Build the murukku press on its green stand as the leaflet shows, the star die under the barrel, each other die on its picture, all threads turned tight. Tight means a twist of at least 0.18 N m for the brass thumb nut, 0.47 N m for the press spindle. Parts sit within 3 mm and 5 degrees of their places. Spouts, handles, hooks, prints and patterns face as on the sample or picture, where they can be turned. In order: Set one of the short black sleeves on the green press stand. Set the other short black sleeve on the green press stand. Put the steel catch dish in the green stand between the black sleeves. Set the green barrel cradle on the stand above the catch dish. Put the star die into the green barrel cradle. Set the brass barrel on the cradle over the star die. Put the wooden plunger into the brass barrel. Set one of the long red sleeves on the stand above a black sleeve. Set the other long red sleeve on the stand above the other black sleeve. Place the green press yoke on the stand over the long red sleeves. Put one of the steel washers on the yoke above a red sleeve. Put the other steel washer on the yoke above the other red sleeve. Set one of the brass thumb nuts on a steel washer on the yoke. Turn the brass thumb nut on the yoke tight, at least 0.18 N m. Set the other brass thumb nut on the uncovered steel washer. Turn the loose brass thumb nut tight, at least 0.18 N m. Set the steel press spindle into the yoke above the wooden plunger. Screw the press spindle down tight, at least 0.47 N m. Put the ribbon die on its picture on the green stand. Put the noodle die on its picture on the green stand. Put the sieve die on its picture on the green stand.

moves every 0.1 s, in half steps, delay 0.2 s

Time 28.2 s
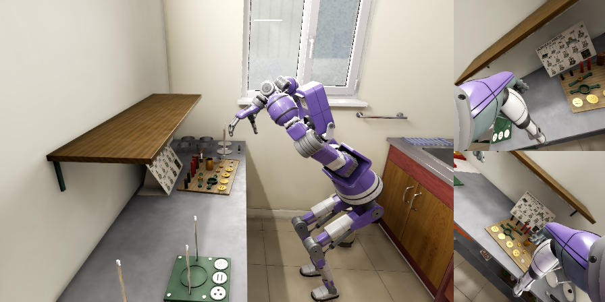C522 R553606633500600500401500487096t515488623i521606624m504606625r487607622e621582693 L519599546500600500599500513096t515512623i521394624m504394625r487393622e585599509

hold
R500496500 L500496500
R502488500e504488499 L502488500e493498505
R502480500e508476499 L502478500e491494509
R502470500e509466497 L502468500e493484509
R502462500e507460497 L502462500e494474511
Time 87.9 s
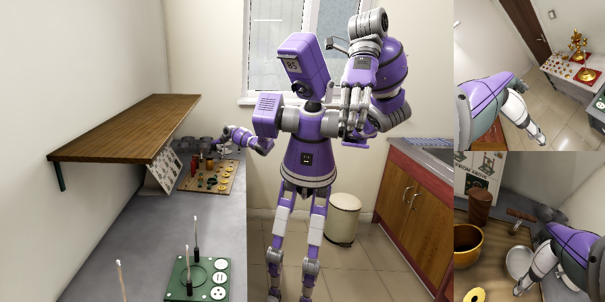C522 R481683673499600500421499562071t515488623i515603624m506544574r490540566e553639606 L568542398500600500539500592096t515512623i521394624m504394625r487393622e619550445

hold
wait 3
R501500498
hold
hold
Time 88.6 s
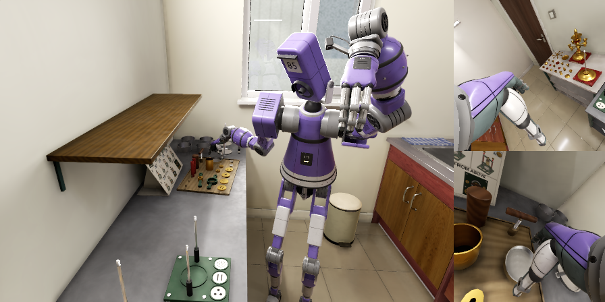C522 R481683673499600501421498562071t515488623i515604624m506544574r490540566e553639606 L568542398500600500539500592096t515512623i521394624m504394625r487393622e619550445

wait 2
Ri501502499m500500501
Ri503502500m500501512
Ri505503500m499514535
Ri507503499m499537545
Rm501557534
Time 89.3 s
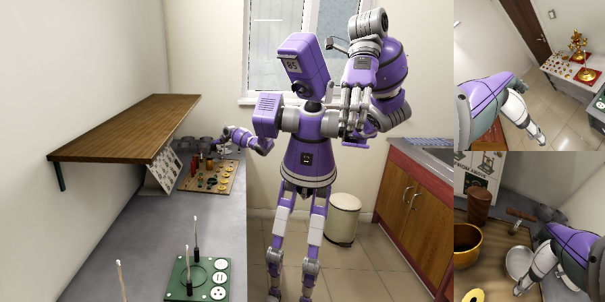C522 R481683673499600501421499562072t515488623i518605624m505545591r490540566e553639606 L568542398500600500539500592096t515512623i521394624m504394625r487393622e619550445

Rm502545515
Rm501526502
Ri501504499
hold
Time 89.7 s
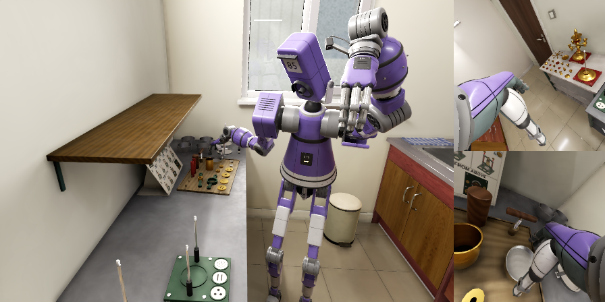C522 R481683673499600501421499562096t515488623i523602625m506603626r490540566e553639606 L568542398500600500539500592096t515512623i521394624m504394625r487393622e619550445

hold
hold
R500512500t500502501i500499500m500499500
R500524500
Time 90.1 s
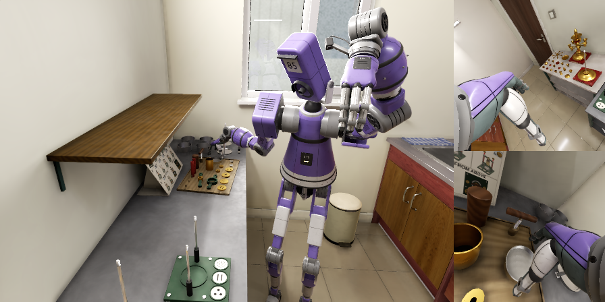C522 R481683673499600501421498562096t515488623i524605625m506606625r490540566e553639606 L568542398500600500539500592096t515512623i521394624m504394625r487393622e619550445

R500528500
R500528500m500499500
R500522500
R500514500
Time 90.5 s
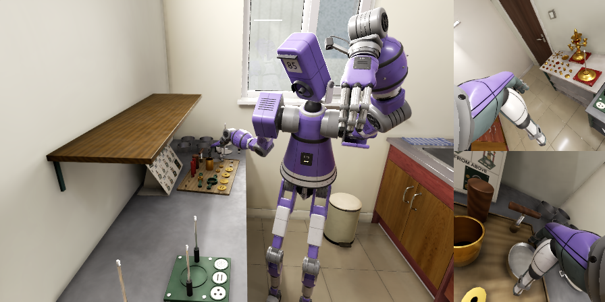C522 R481689673499600500421499562096t515489624i523600626m506605625r490540566e552640605 L568542398500600500539500592096t515512623i521394624m504394625r487393622e619550445

R500508500
hold
Ri500505499
Rt500502501i500502499m500497500
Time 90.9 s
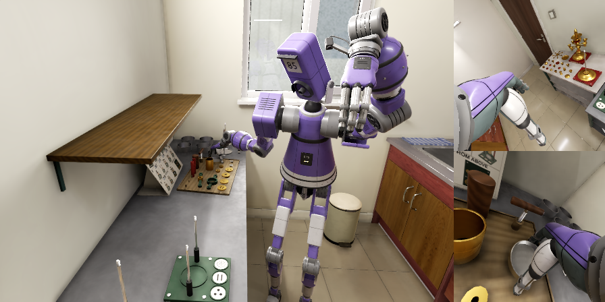C522 R481691673499600501421499562096t515490624i523600626m506604625r490540566e552640604 L568542398500600500539500592096t515512623i521394624m504394625r487393622e619550445

Rt500504501i500498500m500495500
Rt500505501i500495500m500495500
Rt500505500i500495500m500495500
Ri500496500m500495500
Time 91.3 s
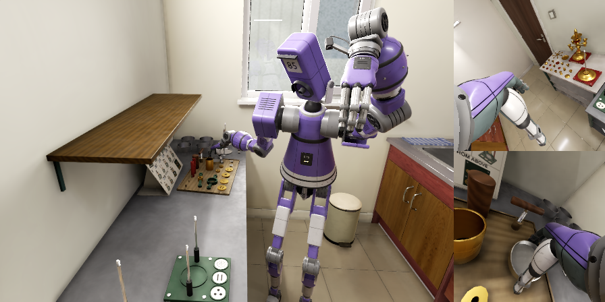C522 R481691673499600501421499562091t515493624i523599626m506600625r490540566e552640604 L568542398500600500539500592096t515512623i521394624m504394625r487393622e619550445

Rt500499500i500501500m500495500
Ri500499500m500499500
Rt500506501i500496500m500497500r500500499
Rt500518503i500490501m500492500r500500497
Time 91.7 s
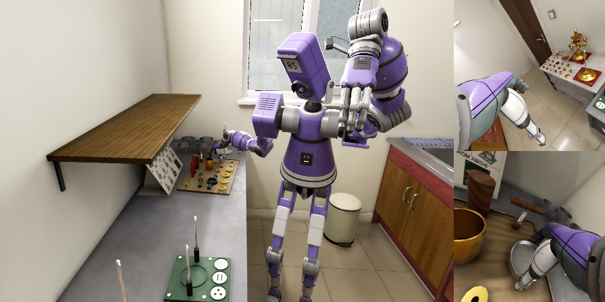C522 R481691673499600501421499562087t515493624i523597626m506595625r490540566e552640604 L568542398500600500539500592096t515512623i521394624m504394625r487393622e619550445

Rt501523503i500488501m500489500
Rm500489500r500500497
Rt501520501m500488499r500500497
Ri499488501r500500497
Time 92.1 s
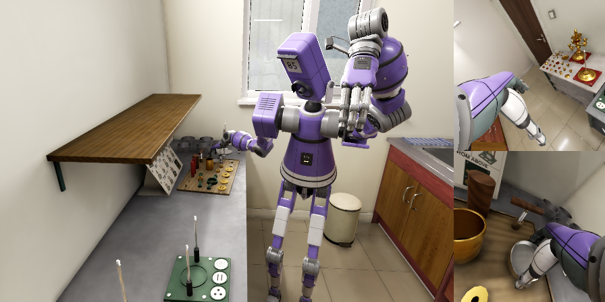C522 R481691673499600501421499562082t515498626i524594626m506594626r490540562e552640604 L568542398500600500539500592096t515512623i521394624m504394625r487393622e619550445

Rr500500497
Rr500501497
R500498500
R500484500
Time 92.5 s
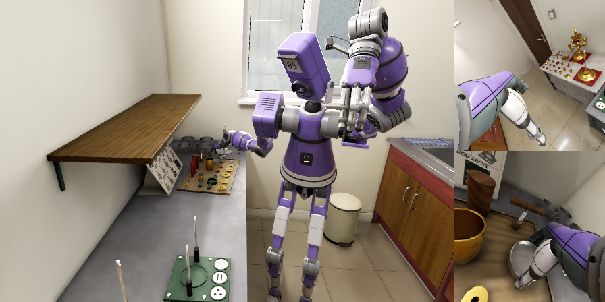C522 R481691673499600501421498562081t515497625i524593626m506594625r490541558e552640604 L568542398500600500539500592096t515512623i521394624m504394625r487393622e619550445

R501464496499498497500r500501498
R500440483498496496500e511494505
R496422466497492498500e515494503
R494416448497490498500t500520502r500501499
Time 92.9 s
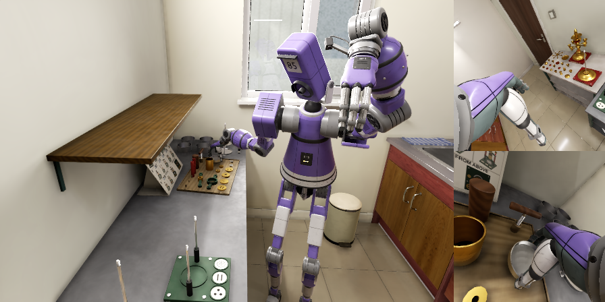C522 R481683671500600500420500560081t515497625i524593626m506594625r490542556e553640605 L568542398500600500539500592096t515512623i521394624m504394625r487393622e619550445

R490418433496488495500
R484432419496486492500
R478448411494486494500
R475464401494486494500
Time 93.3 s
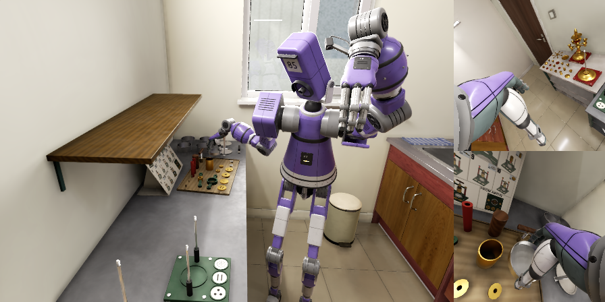C522 R479667657503600498415504553081t515497625i524593626m506594625r490543555e557638606 L568542398500600500539500592096t515512623i521394624m504394625r487393622e619550445

R473478397494486494500e486516486
R469488395496488495500
R468496394496488495500
R469500392497486493500
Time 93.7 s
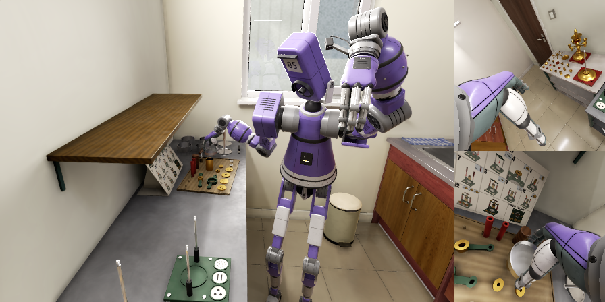C522 R474661636508600496411509545081t515497625i524593626m506594625r490543555e555641603 L568542398500600500539500592096t515512623i521394624m504394625r487393622e619550445

R471504393499488494500
R471506396498488496500
R471506396498488496500
R472506394498488496500
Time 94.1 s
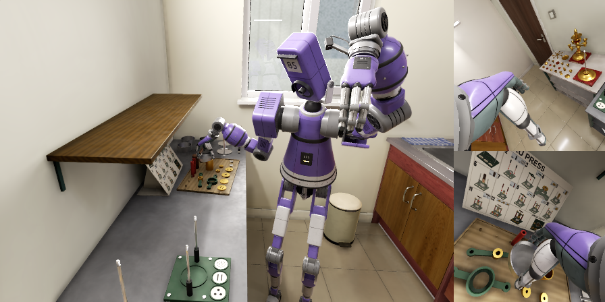C522 R467662612512599496408513536081t515497625i524593626m506594625r490543555e550645599 L568542398500600500539500592096t515512623i521394624m504394625r487393622e619550445

R472508394499488497500
R474506396499488497500
R477504395498488499500e460518466
R478502393500486500500
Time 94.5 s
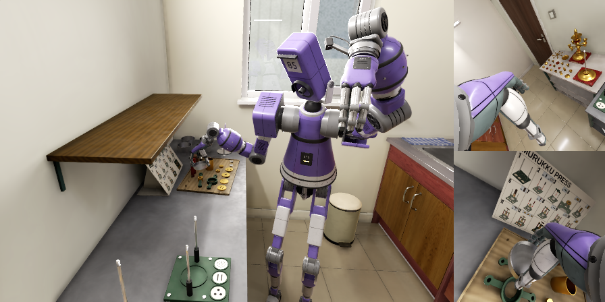C522 R461663586515599498405515527081t515497625i524593626m506594625r490543555e542648594 L568542398500600500539500592096t515512623i521394624m504394625r487393622e619550445

R479502392500486500500
R481502396500488500500
R480502393500488500500
R480502393500488500500
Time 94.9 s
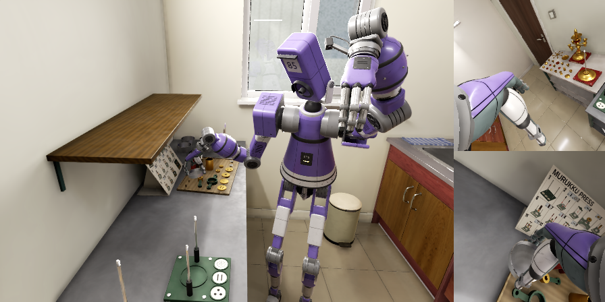C522 R457664566515599499403515518081t515497625i524593626m506594625r490543555e533651586 L568542398500600500539500592096t515512623i521394624m504394625r487393622e619550445

R479504395500488500500
R480504393500488500500
R482504394499488502500
R482504394499488502500
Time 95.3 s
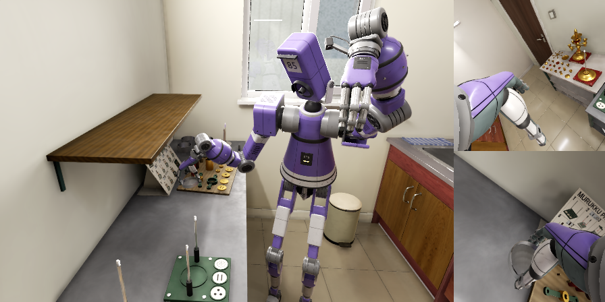C522 R452665539515599502401515508081t515497625i524593626m506594625r490543555e522652576 L568542398500600500539500592096t515512623i521394624m504394625r487393622e619550445

R483506397499488502500
R483504392499488502500
R485504393500490500500
R487504395500492500500
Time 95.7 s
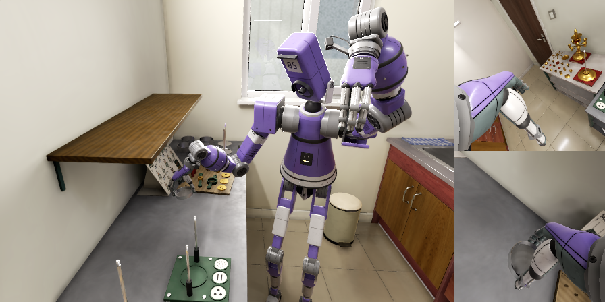C522 R448666515514599503401514500081t515497625i524593626m506594625r490543555e513651563 L568542398500600500539500592096t515512623i521394624m504394625r487393622e619550445

R490502392502492501500
R494500395501492503500
R496498391501494503500
R499498393502496501500
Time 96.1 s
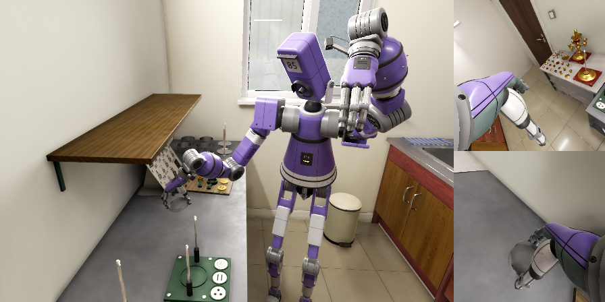C522 R446667494513599506401514494081t515497625i524593626m506594625r490543555e506648546 L568542398500600500539500592096t515512623i521394624m504394625r487393622e619550445

R502496393503494499500
R507494394504494501500
R509492393503496502500
R516494390503496502500
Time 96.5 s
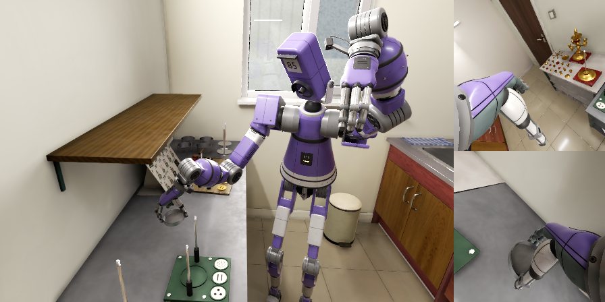C522 R446666471513599509401514491081t515497625i524593626m506594625r490543555e503642527 L568542398500600500539500592096t515512623i521394624m504394625r487393622e619550445

R520496391503496502500t502520502i498489501m501489500
R525498394502492504500
R532504399501488506500
R544516406497482508500
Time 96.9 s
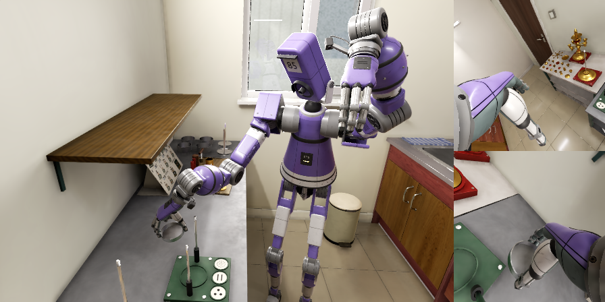C522 R451665444510599513402512487081t516497625i523593626m506594626r490543555e505631509 L568542398500600500539500592096t515512623i521394624m504394625r487393622e619550445

R552528419493478507500
R556540441488472507500t499520501
R556550463487468505500
R553558482485466504500e510554550
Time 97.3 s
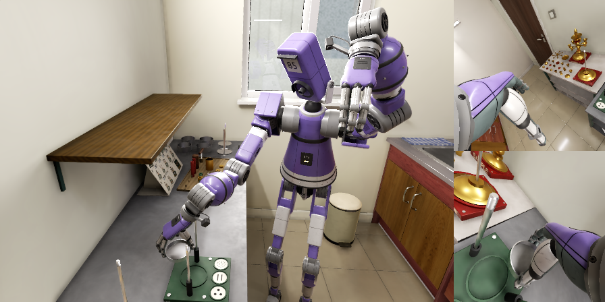C522 R461671429504599511404506471081t516497625i523593626m506594626r490543555e512629501 L568542398500600500539500592096t515512623i521394624m504394625r487393622e619550445

R547558495485468504500e498550561
R534550503489476502500
R521538505493484500500
R511520502496492499500
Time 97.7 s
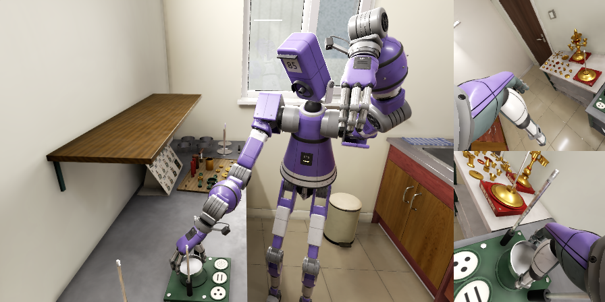C522 R471683427499600501413500450081t515497625i523593626m506594626r490543555e514640511 L568542399500600500539500592096t515512623i521394624m504394625r487393622e619550445

hold
hold
hold
hold
hold
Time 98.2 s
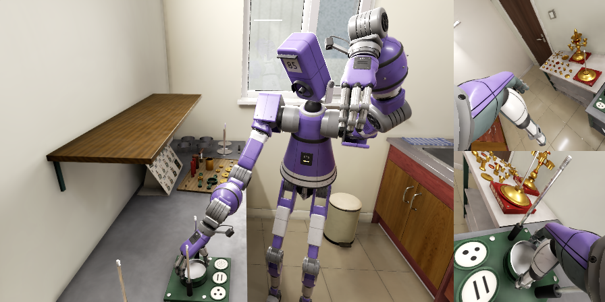C522 R472685427499600499415499447081t515497625i523593626m506594626r490543555e514641513 L568542398500600500539500592096t515512623i521394624m504394625r487393622e619550445

R498500499
R497500501
hold
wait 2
R498508499
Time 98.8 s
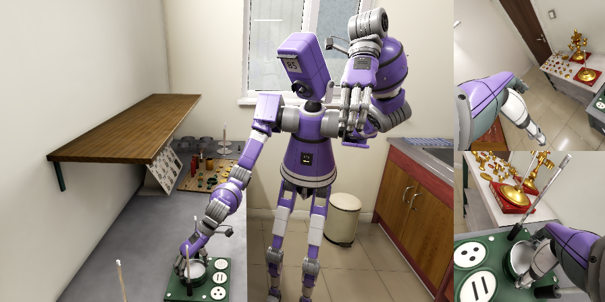C522 R472685427499600499415499447081t515497625i523593626m506594626r490543555e514641513 L568542398500600500539500592096t515512623i521394624m504394625r487393622e619550445

R498516499
R501516498
R500514500
hold
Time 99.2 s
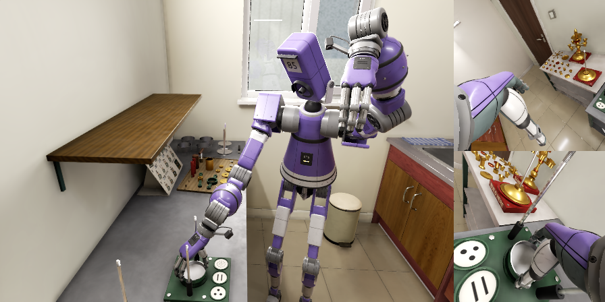C522 R472689427499600499415499447081t515497625i523593626m506594626r490543555e514641513 L568542398500600500539500592096t515512623i521394624m504394625r487393622e619550445

R500502500
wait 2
Rt500515502i499492501m500492500
Rt500505501i500497500m500497500
Rt500499500i500501500m500501500
Rt500499500
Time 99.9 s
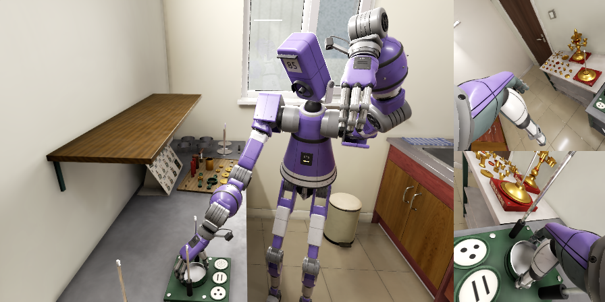C522 R471689427499600499415499447082t515497625i523593626m506594626r490543555e515641513 L568542398500600500539500592096t515512623i521394624m504394625r487393622e619550445

Rt500499500i500502500m500502500
Rt500499500i500502500m500502500
Rt500498500i500503500m500503500
Ri500503500m500504500r500499502
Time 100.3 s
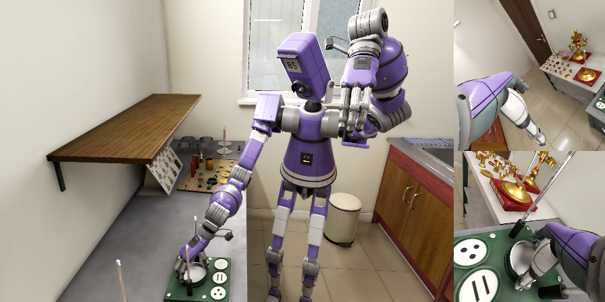C522 R471689427499600499415499447086t515494625i523596626m506596626r490543555e515641513 L568542398500600500539500592096t515512623i521394624m504394625r487393622e619550445

Ri500503500m500504500r500499505
Ri500502500r500499506
Ri500502500r500499506
Rr500499505
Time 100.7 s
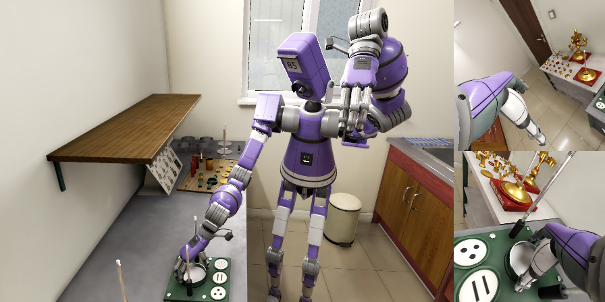C522 R471689427499600499415499447093t515492624i524601626m506601626r490542560e515641513 L568542398500600500539500592096t515512623i521394624m504394625r487393622e619550445

Rr500499504
Rt500499500
hold
R500498500
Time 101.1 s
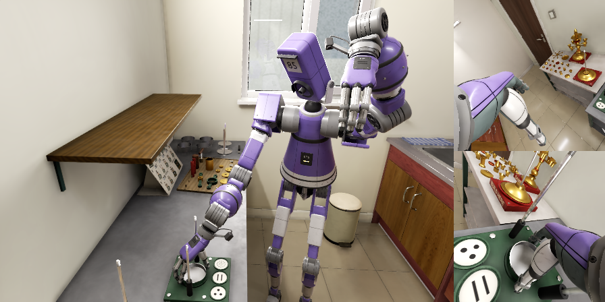C522 R471689427499600499415499447095t515492624i524602626m506601626r490540566e515641513 L568542398500600500539500592096t515512623i521394624m504394625r487393622e619550445

R502486501
R506474502t500503501m500498500
R523466506500498500500t500508500i500494499m500493499
R544460513503496499500t500510500i500491500m500491500
R568458524506494499500i500492499m500496500
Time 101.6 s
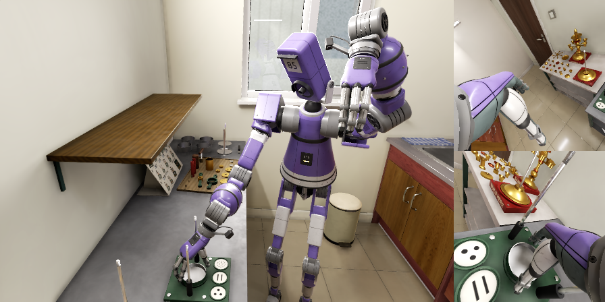C522 R473685427499600499415499447092t515493625i524601626m506600626r490540566e515642514 L568542398500600500539500592096t515512623i521394624m504394625r487393622e619550445

R579458536507492497500m500497500
R573466556506492494500t500503500i500499500m500497500
R561476575506494494500t500501500m500498500
R537488592507494493500
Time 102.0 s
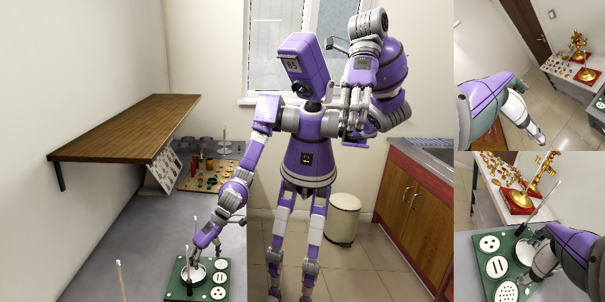C522 R487676434500600502418501443074t515502624i523591625m506592625r490540566e519648521 L568542398500600500539500592096t515512623i521394624m504394625r487393622e619550445

R517498603506496492500t500499500e489524584
R498504610504498491500e485518594
R484506610505498489500
R472504606505498489500
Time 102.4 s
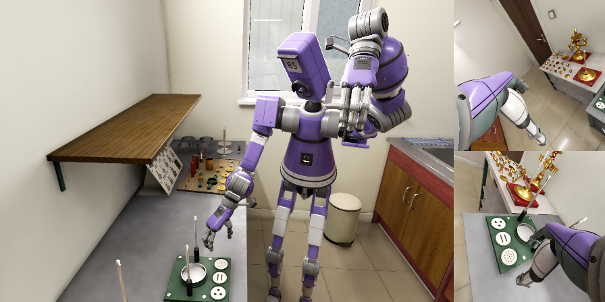C522 R494674458506600506420508440073t515503624i523592625m506591625r490540566e518653539 L568542398500600500539500592096t515512623i521394624m504394625r487393622e619550445

R465502609504500491500
R463500605504502491500
R462500600504502493500
R462502602503502495500
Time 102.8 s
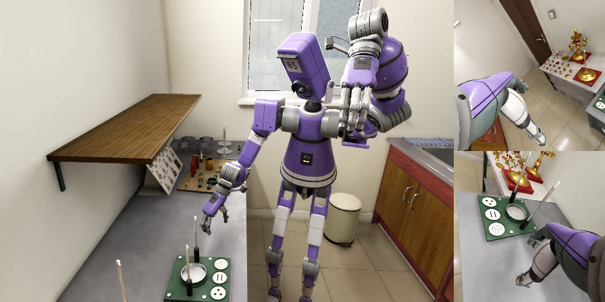C522 R488674481513599508421515440074t515503624i523592625m506591625r490540566e516653559 L568542398500600500539500592096t515512623i521394624m504394625r487393622e619550445

R466506605502502494500
R467506606502502494500
R469506607
R472506602499502497500
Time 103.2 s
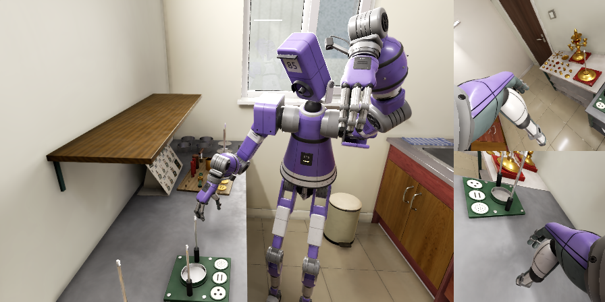C522 R480675505518598509421519441074t515503624i524592625m506591625r490540566e518649579 L568542398500600500539500592096t515512623i521394624m504394625r487393622e619550445

R472506606
R477502605500502500500
R483502607499504502500
R491502610498506503500
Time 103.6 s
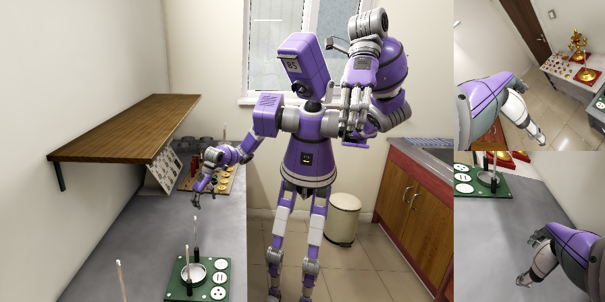C522 R475676525519598508421520442074t515503624i523592625m506591625r490540566e526643597 L568542398500600500539500592096t515512623i521394624m504394625r487393622e619550445

R498504610497508505500
R504506609497510508500
R509508612498512511500e589456548
R512508607498512511500e575430557
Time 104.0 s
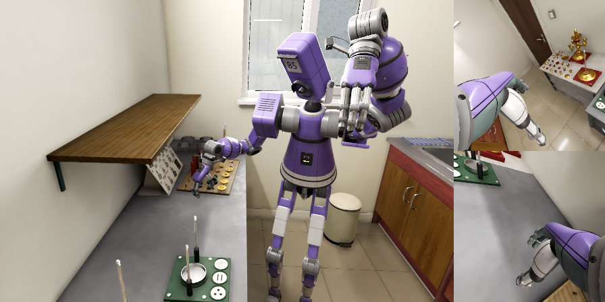C522 R473677552515599504417515446074t515503624i523592625m506591625r490540566e543636609 L568542398500600500539500592096t515512623i521394624m504394625r487393622e619550445

R514508608498512511500e569422551
R514510611498512511500e575438531
R515514607498512511500
R517516603498512511500
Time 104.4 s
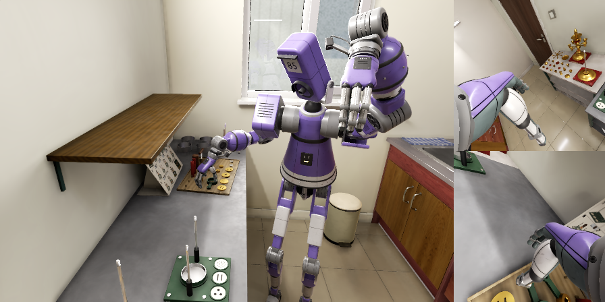C522 R475678573508600501412508453074t515503624i523592625m506591625r490540566e560621619 L568542399500600500539500592096t515512623i521394624m504394625r487393622e619550445

R514516594499510512500
R511518573499508509500
R509518544499506504500e515484503
R504512519
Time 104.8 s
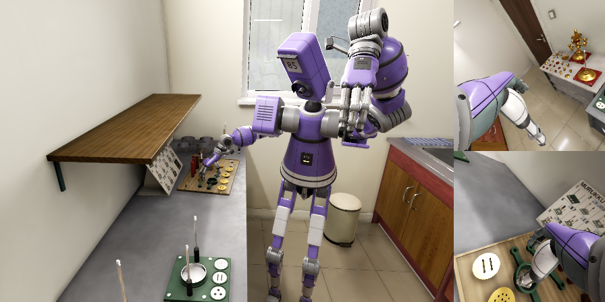C522 R478681595500600500408500460074t515503624i523592625m506591625r490540566e571615619 L568542398500600500539500592096t515512623i521394624m504394625r487393622e619550445

hold
hold
hold
hold
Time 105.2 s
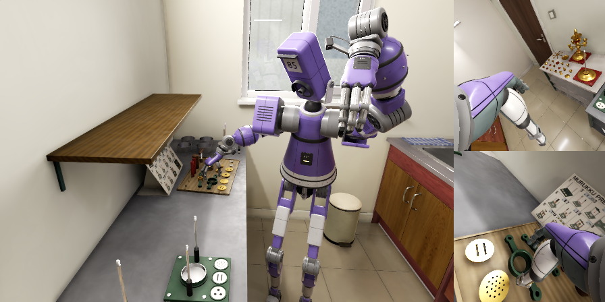C522 R479683598499600499408499462074t515503624i523592625m506591625r490540566e571614620 L568542398500600500539500592096t515512623i521394624m504394625r487393622e619550445

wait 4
R501510498
R501522498
R502528501
R502528501
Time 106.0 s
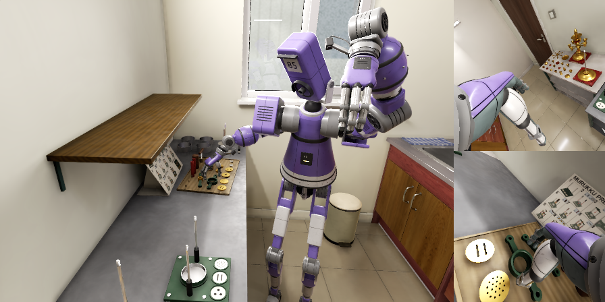C522 R479685598499600499408499462074t515503624i523592625m506591625r490540566e571615619 L568542398500600500539500592096t515512623i521394624m504394625r487393622e619550445

R500522500
R498514499
R500508500
hold
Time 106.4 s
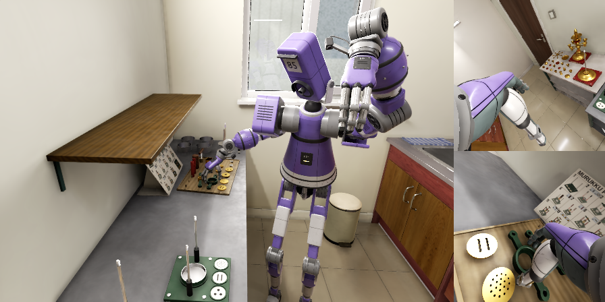C522 R479690598499600499408499462074t515503624i523592625m506591625r490540566e570618618 L568542398500600500539500592096t515512623i521394624m504394625r487393622e619550445

hold
Rt500502500i500498500m500497500
Rt500505500i500495500m500495500
Rm500495500
Rt500505500i500495500m500495500
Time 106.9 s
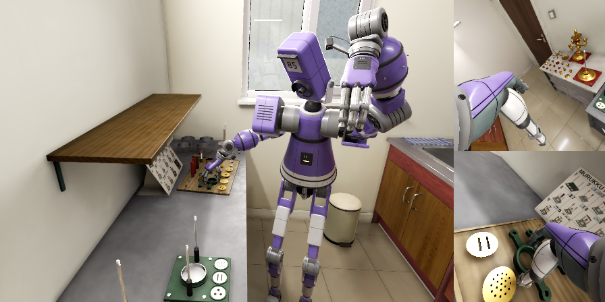C522 R479691598499600499408499462067t515506624i523588625m506587626r490540566e570618618 L568542398500600500539500592096t515512623i521394624m504394625r487393622e619550445

Rt500504500i500495500m500495500
Rt500504500i500495500m500495500
Rt500499500i500495500m500500499
Rt500504500i500498500m500498499
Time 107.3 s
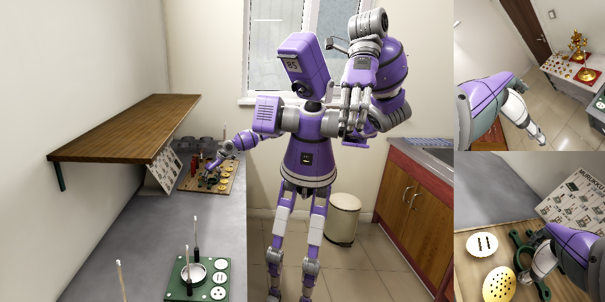C522 R479691598499600499408499462060t515508624i524583626m506584625r490540566e570618618 L568542398500600500539500592096t515512623i521394624m504394625r487393622e619550445

Rt501517499i500494500m500492499r500500498
Rt502528496i499489499m500487498r500500497
Rt502530495i499487498m500486497r500500497
Rt501531495i499485498m500484497r500500497
Rr500500497
Rr500500497
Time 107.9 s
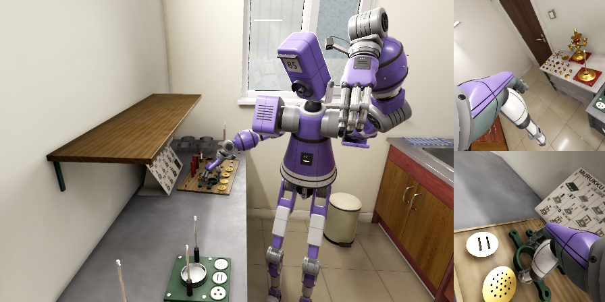C522 R479691598499600499408499462057t515510624i524582625m506583625r490540562e570618618 L568542398500600500539500592096t515512623i521394624m504394625r487393622e619550445

Rt502530494r500500497
R500498500
R499488497i498485498r500501498
R497476491
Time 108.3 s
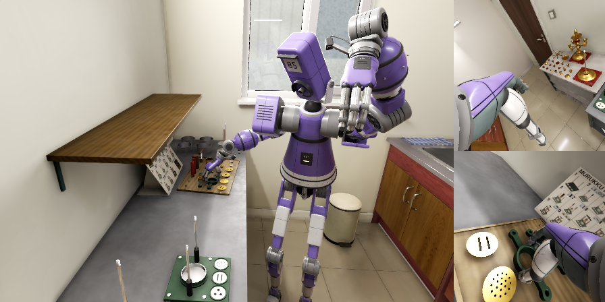C522 R479691598499600500408499462057t515511625i524582625m507583625r490540559e570618618 L568542398500600500539500592096t515512623i521394624m504394625r487393622e619550445

R489466473500498500500
R482460452498496499500m499483496r500501499
R476456431498494499500
R472456416498494499500
